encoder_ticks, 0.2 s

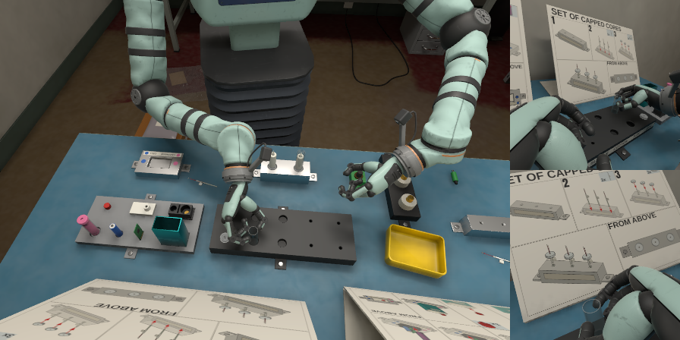R joints 29 16 -39 92 -6 -73 151, 576 -69 60, 66 50 -55, 61 -79 1, 11, tips 14 22 91, 15 55 92, 5 36 62. L joints 49 53 -56 81 146 -50 2, 497 119 107, -42 -71 -56, -86 50 1, 16, tips 14 -19 90, 14 -59 92, 5 -36 62. Torso joints 288. Camera 818 -95 618, -59 7 -81, 12 99 -1
2380,2225,1601,3092,1981,1220,3761,11,14,22,91,15,55,92,5,36,62,2605,2651,1407,2972,3707,1481,2066,16,14,-19,90,14,-59,92,5,-36,62,288

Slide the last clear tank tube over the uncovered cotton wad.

2380,2225,1601,3092,1981,1220,3761,8,14,24,91,15,51,92,5,36,62,2605,2651,1407,2972,3707,1481,2066,16,14,-19,90,14,-59,92,5,-36,62,288
